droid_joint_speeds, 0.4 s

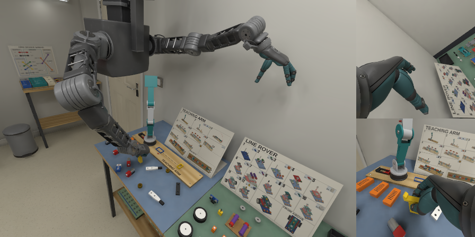R joints 72 41 -145 99 28 13 47, 243 -148 912, -37 16 -92, 35 94 2, 10, tips 15 34 124, 24 60 125, 6 60 125, -10 42 56. L joints 95 -7 -63 27 34 -73 28, 790 54 1451, 14 25 -96, -99 2 -14, 96, tips 15 12 123, 21 -106 124, 4 -106 125, -13 -107 122. Torso joints 624. Base. Camera 771 -719 1591, -40 78 -47, 86 50 10

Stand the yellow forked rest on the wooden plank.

[-0.07, -0.16, -0.04, -0.37, -0.39, 0.53, 0.72, 1.00, 0.000, 0.000, 0.000, 0.000, 0.000, 0.000, 0.000, 0.000, 0.000, 0.000, 0.000, 0.000, 0.00, 0.00, 0.00, 0.00, 0.00, 0.00, 0.00, 0.00, 0.000, 0.000, 0.000, 0.000, 0.000, 0.000, 0.000, 0.000, 0.000, 0.000, 0.000, 0.000, 0.001, 0.000, 0.000, 0.000]
